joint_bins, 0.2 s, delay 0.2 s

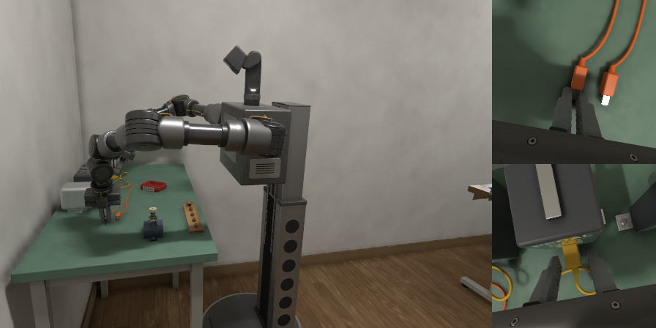R joints 104 63 -121 92 -48 -7 118, 594 -509 893, 44 0 -90, -1 -100 0, 36. L joints 96 9 -115 77 -53 17 -109, 591 46 864, 0 -25 -97, -100 2 0, 7. Torso joints 704. Base. Camera 433 1203 1362, -29 -93 -25, -96 28 5

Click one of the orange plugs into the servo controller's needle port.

129 129 128 131 126 127 129 83 129 128 129 129 128 128 129 0 128 128 128 128
